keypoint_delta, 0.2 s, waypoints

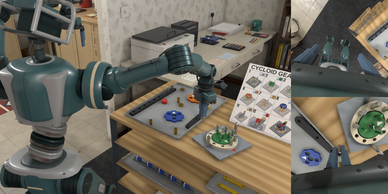R 254 681 1109, -1 100 0, 41 0 -91, 11. L -358 409 1310, 0 100 0, 98 0 -19, 110. Base. Camera 780, -1 47 88, 100 1 0

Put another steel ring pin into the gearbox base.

R525497460504500489494500508 L500500500500500500500499500 B500500500
